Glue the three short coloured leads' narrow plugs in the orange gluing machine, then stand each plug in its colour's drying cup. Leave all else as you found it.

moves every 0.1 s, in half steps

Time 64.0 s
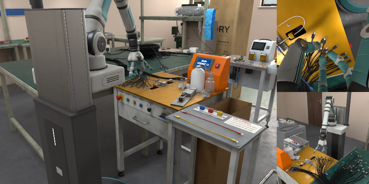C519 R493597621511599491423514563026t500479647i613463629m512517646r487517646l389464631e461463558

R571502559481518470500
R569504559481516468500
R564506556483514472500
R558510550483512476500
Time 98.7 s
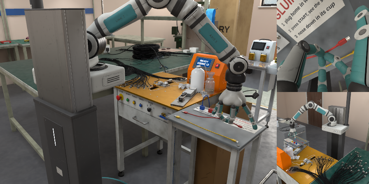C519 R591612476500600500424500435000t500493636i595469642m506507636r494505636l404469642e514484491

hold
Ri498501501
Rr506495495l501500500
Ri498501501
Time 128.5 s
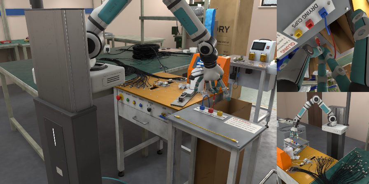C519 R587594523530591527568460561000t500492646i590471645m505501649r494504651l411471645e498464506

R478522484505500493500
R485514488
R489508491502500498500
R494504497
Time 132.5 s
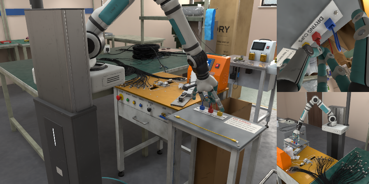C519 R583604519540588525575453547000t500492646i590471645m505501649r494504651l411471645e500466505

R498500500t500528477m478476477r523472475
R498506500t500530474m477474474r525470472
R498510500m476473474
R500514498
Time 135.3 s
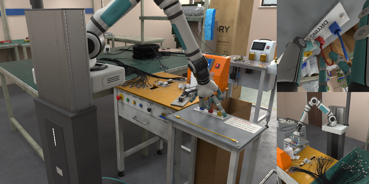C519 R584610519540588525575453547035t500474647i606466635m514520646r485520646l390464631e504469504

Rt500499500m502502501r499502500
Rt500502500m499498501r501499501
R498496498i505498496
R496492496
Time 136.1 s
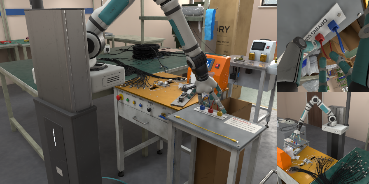C519 R582604517539588525575453547033t500475647i611464631m514520647r485520647l388463629e500466503

R480462486496498504500
R482464486493496509500
R483472488489494513500
R485474488488492517500
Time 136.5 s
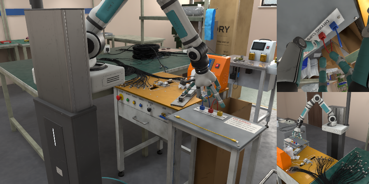C519 R578598514532592521576462552033t500475647i612464629m514520647r485520647l388463629e494461503

R484474486486492522500
R482474482482490524500
R482476480480490524500
R482474480480490524500
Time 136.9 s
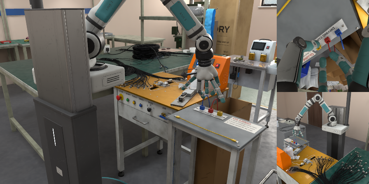C519 R574593510515598511577482561033t500475647i613464629m514520647r485520647l387463629e492460504

R482476482482490524500
R486478485484490520500
R491484489490494515500
R493490493493496509500
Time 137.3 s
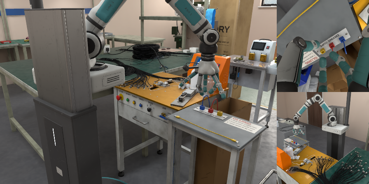C519 R572589507501600501575498566033t500475647i613464629m514520647r485520647l387463629e493460506

hold
hold
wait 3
R496500500
hold
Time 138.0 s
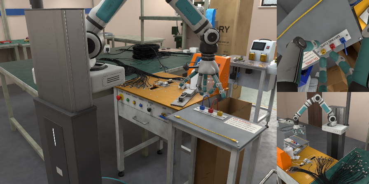C519 R571589507501600500574500567033t500475647i613464629m514520647r485520647l387463629e493460506

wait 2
Rt500499501m501502501r499501501
Rt500486504m509512504r492512504
Rt500463506m522531506r478530506
Rt500448501m530542501r470542501
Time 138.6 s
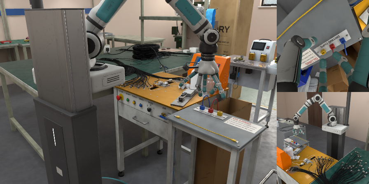C519 R571589507501600500574499567065t500459652i613464629m523532651r477532651l387463629e493460506

Rt500453495m530540495r470540495
Rt500470494m519526494r481526494
Rt500486496
hold
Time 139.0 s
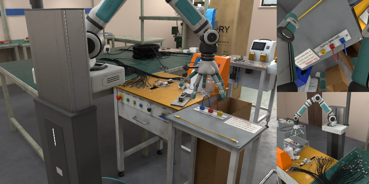C519 R571589507501600500574499567158t500410647i613464629m552571647r448571647l387463629e493460506

hold
R500500496500508500500t500508500m499498500r501499500
R501500494500516500500t500512500m497495500r503495500
R503498488500526500500t500512500m495493500r505493500
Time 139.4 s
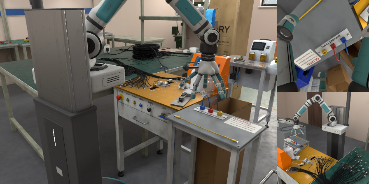C519 R571589506500600500578500563155t500417647i613464629m551570647r449570647l387463629e493460506

R504498481500536500500t500509499m494492499r506492499
R505500475500550500500t500506500m494492499r506492499
R505500473500558500500t500504499m494492499r506492499
R507500471500562500500t500504500m494492500r506492500
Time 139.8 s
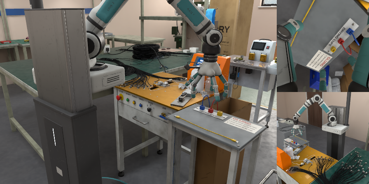C519 R573589502500600500595500532130t500427647i613464629m543559647r457559647l387463629e494461504

R507500471502564500500t500505500m494492500r506492500
R507500469502564500500t500507500m494491500r506491500
R505498469500564500500t500508500m493491500r507491500
R505500469500564500500t500508500m493491500r507491500
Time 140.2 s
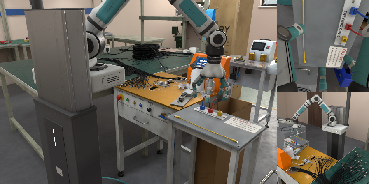C519 R575589495500600501599500485108t500435646i613464629m536549647r464549647l387463629e496462501

R505500469500562500500t500507500m493491500r507491500
R505500469500562500500t500507500m493491500r507491500
R505498469500564500500t500507500m493491498r507491498
R505500469500564500500t500509500m493490494r507490494
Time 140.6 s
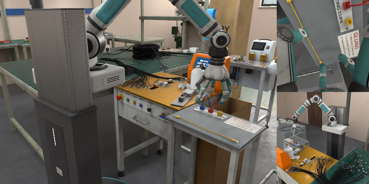C519 R576590489500600501581500442084t500444647i613464629m527538646r473538646l387463629e497464498

R505500469498564500500t500510500m494491490r506491490
R503500470498564500500t500511499m494491489r506492489
R503500470500564500500t500511494m494492492r506492492
R503502468500564500500t500511491m494492496r506492496
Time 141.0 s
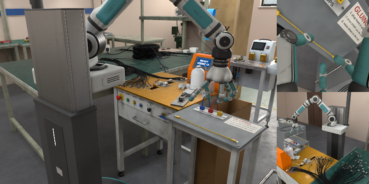C519 R578590482500600500545500411055t500458645i613464629m519526634r481526634l387463629e498465496

R503504468500564498500t500510488m494491498r506491498
R501506470500562498500t500510491m494491499r506491499
R501508470500564500500t500509496m497496500
R501508468500564500500t500507499m497496500r503496500
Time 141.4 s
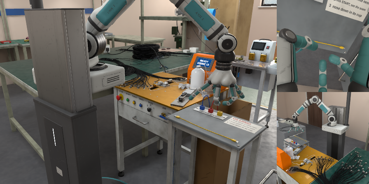C519 R579592475500600500499500400031t500471633i613464629m512517633r488517633l387463629e500467492

R501510468500564500500t500506500m497496500r503497500
R501512468500562500500t500505500
R501516470500558500500t500506500
R499526470498552500500t500505500
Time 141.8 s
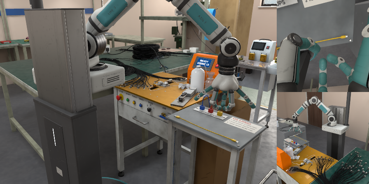C519 R579595468500600500455500411021t500479633i613464629m510513633r490514633l387463629e502469489

R499538472498546500500t500505500r500499500
R499550476500538498500t500503498i499500501m498498498r502497498l501500501
R498558478500528498500t500501500i501500500m500501500r500499500l499500500
R498556482500520500500t500501500m500501500
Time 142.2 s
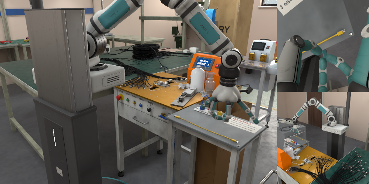C519 R579606463500600500431500428015t500483632i613463629m509512632r491512632l387463629e506475485

R499552488500514500500m501501501r499501501
R497542494
R498530498498502498500
R498518500
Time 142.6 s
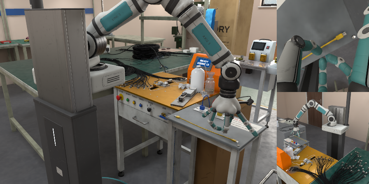C519 R579615461500600500426500432016t500484632i612464630m509513633r491513633l387463629e510481483

R498510500
hold
hold
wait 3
R498502500
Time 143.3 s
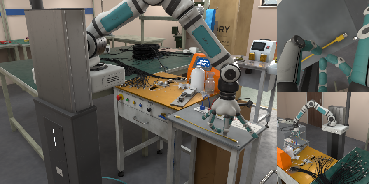C519 R579617461500600499426500432016t500484632i612464630m509513633r491513633l387463629e511482483

R498508500502500500500
R498510502
R498510500
R500510500500500500500
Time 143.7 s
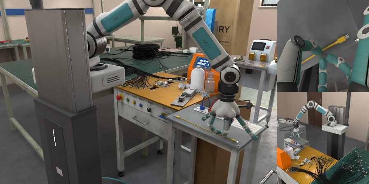C519 R579619461500600500426500432016t500484632i612464630m509513633r491513633l387463629e512483483

R500510500
R498508502
R496508500
R498508500
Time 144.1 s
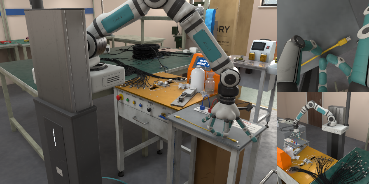C519 R580621461500600500426500432016t500484632i612464630m509513633r491513633l387463629e512485482

R498506500
R498504500
R498504500
hold
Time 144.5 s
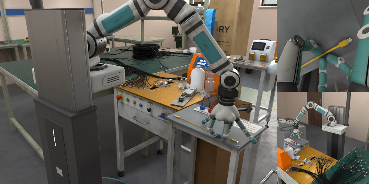C519 R580623461500600500426500432016t500484632i612464630m509513632r490513632l387463629e513486482

R498498500t500502500m499499500r501499500
Rt500505500m497496500r503496500
hold
Rt500505500m497496500r503496500
Rt500505500m497496500r503496500
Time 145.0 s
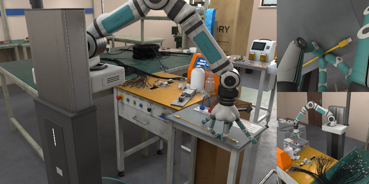C519 R580623461500600500426500432007t500489632i612464630m507509632r493509632l387463629e513486482

Rt500505500m497496500r503496500
Rt500505500m496496500r504496500
Rt500505500m496495502r505495502
Rt500502499m495494501r505495501
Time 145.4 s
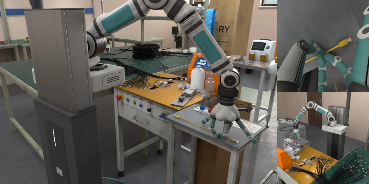C519 R580622461500600500426500432001t500493635i612464630m506507635r494506635l387463629e513485482

R498498502t500504497i501499499m497497497r504498497l501500501
R498496502t500507494i499500500m496495494r505496495l503501503
R500488502t500509493i496501503m494494493r506495494l506502505
R498476500t500509493i494502505r506495494l507502506
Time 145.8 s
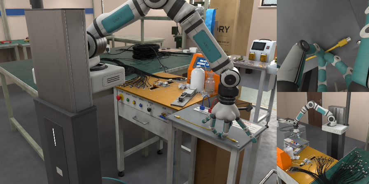C519 R580621461500600500426500432000t500493635i610464632m505507636r494505635l390464632e512485482

R498468500i494502505l506502505
R498464500i494502505l506502505
R498458500i494502505l506502505
R498456500i494502504l506502504
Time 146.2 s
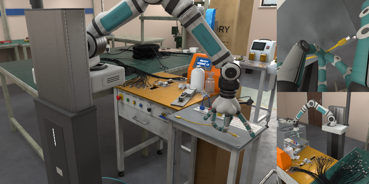C519 R579614461500600500426500432000t500493635i603467638m505507636r494505635l397467638e510480483

R500470500i494502504
hold
R498498500i495502503l504501502
Rl505502503
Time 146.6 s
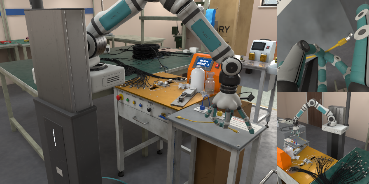C519 R580610461500600500426500432000t500493635i597469642m505507636r494505635l402468641e508478484

Ri496501502l505502503
Ri497501501l505501502
R496490502i497501501
R495478507i497501501l503501501
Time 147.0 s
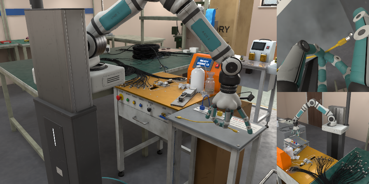C519 R579610461500600500426500432000t500493635i592470644m505507636r494505635l409470644e508478484

R491456513i497501501l502501501
R486434520
R481408526500498500500
R476390535500494500500
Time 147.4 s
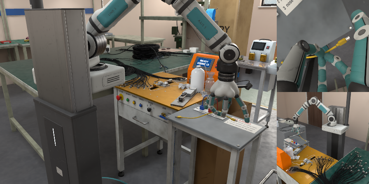C519 R577596465500600500427500432000t500493635i589471645m505507636r494505635l411471645e501469488

R472380543500486500500
R471378551500476502500
R470380559500464502500
R469386566500452502500
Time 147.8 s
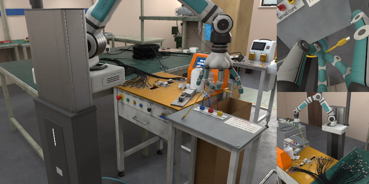C519 R571571475501600500439500420000t500493635i589471645m505507636r494505635l411471645e486456495

R465398572500442502500
R466412576500432502500
R464432580500422502500
R463454584502414502500
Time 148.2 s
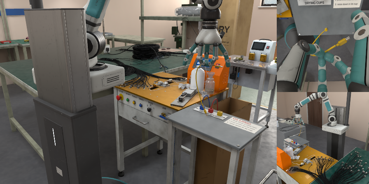C519 R564552491500600499484499401000t500493635i589471645m505507636r494505635l411471645e471449502

R463472588502408500500
R463484590500402500500
R461490591500400502500
R461492591502400502500
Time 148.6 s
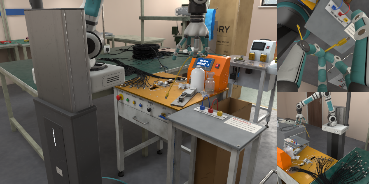C519 R556548510500600499553499415000t500493635i589471645m505507636r494505635l411471645e462446507

R463492590502400502500
R463492590500400500500
R463490590502398500500
R461492591502398502500
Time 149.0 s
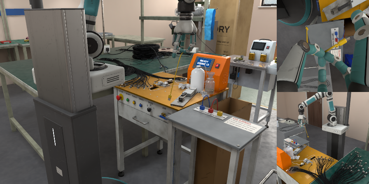C519 R548547530501600500597499474000t500493635i589471645m505507636r494505635l411471645e456445509

R463492590500400502500
R463494590500400500500
R463494590502400500500
R465496590502400502500
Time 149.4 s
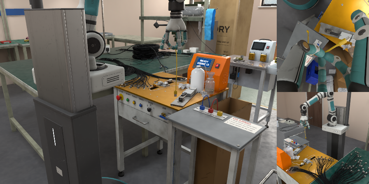C519 R539545550501600499588500547000t500493635i589471645m505507636r494505635l411471645e453444511

R467500592502400502500
R468502594502398502500
R468502596500398500500
R468502594500400500500
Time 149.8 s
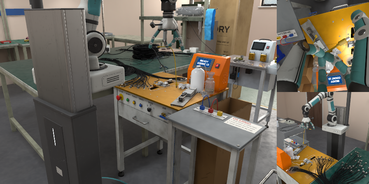C519 R532546570500600499532501595000t500493635i589471645m505507636r494505635l411471645e455445516

R468502594502400502500
R470502594502400502500
R470502594502400500500
R470502594502400500500
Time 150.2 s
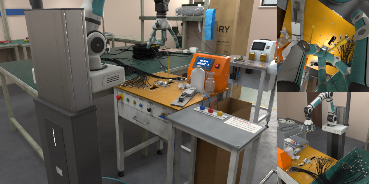C519 R525546591500600499460501591000t500493635i589471645m505507636r494505635l411471645e459447524

R470502594502400500500
R470502596502402500500
R472502601500408496500
R479502607499418490500
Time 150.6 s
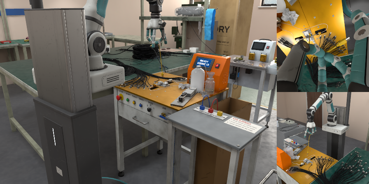C519 R519547613501600499409502542000t500493635i589471645m505507636r494505635l411471645e462451535

R486502614501428486500
R493502621500438482500
R495504627502444478500
R493504629504450477500
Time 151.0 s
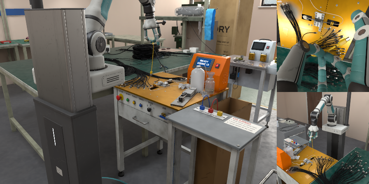C519 R517548639514599501401514494000t500493635i589471645m505507636r494505635l411471645e464459550

R485504628504454479500
R475504625504456483500
R463508623505458487500
R452510618505462491500
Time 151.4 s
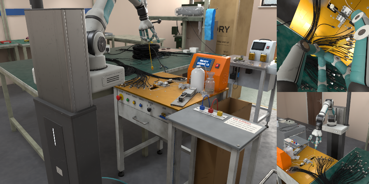C519 R511550667524597509411526463000t500493635i589471645m505507636r494505635l411471645e463471566

R441514613503466494500
R435520607504468496500
R439532589504472498500
R454542561504480500500
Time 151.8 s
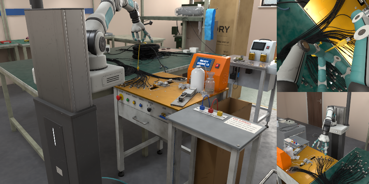C519 R498555691524596516423529443000t500493635i589471645m505507636r494505635l411471645e459488581

R477552527504486500500
R503562492504490500500
R526570461502494500500
R546572437502498500500
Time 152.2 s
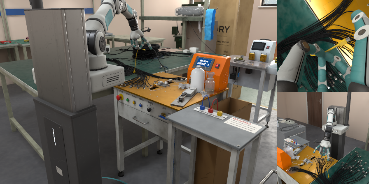C519 R497569691523595520428530437000t500493635i589471645m505507636r494505635l411471645e459489581

R554572424
R556570418
R552566420
R548562423498500500500
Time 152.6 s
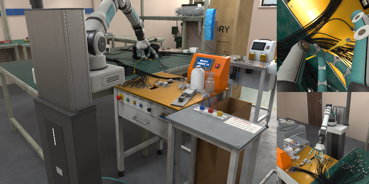C519 R509584675523595520428531437000t500493635i589471645m505507636r494505635l411471645e465481575

R542562425498500502500
R537560430498500504500
R533558434496500504500
R530556441
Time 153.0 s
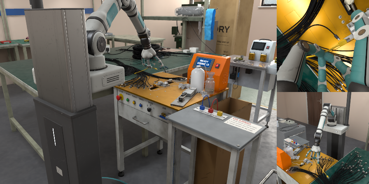C519 R517598661521596519428528437000t500493635i589471645m505507636r494505635l411471645e470480571

R527554447496500502500
R523550455
R521544466
R515536474
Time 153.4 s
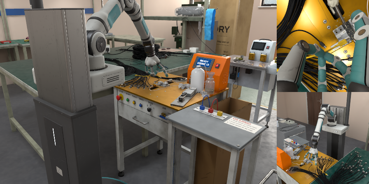C519 R522609651520597517428526436000t500493635i589471645m505507636r494505635l411471645e475482571

R512524483
R509516487
R505508491
R502502496
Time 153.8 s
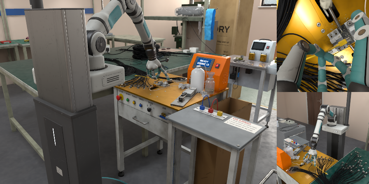C519 R524613649520597517428526436000t500493635i589471645m505507636r494505635l411471645e476484571

hold
hold
hold
hold
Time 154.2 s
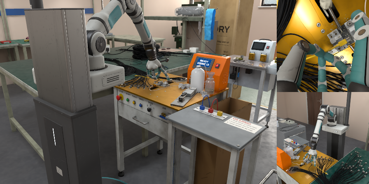C519 R524613649520597517428526436000t500493635i589471645m505507636r494505635l411471645e476484571

R502496496
hold
hold
R500498496
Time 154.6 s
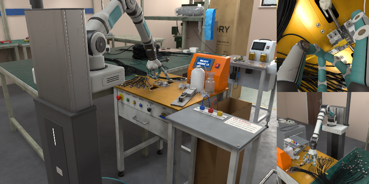C519 R525613649520597517428526436000t500493635i589471645m505507636r494505635l411471645e476484571

hold
hold
R500502496498498500500
R499506494498496498500
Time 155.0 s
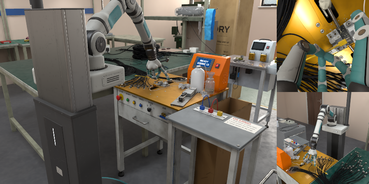C519 R525613649520597517428526436000t500493635i589471645m505507636r494505635l411471645e477484571

R499510494498496498500
R499510494498496498500
R501508494
R502508496
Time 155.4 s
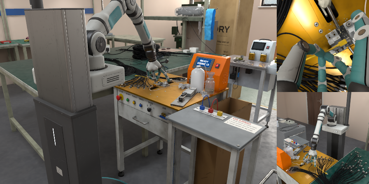C519 R525616648520597516430526433000t500493635i589471645m505507636r494505635l411471645e477485572

R502506500
R504502504
R504498504
R506498501
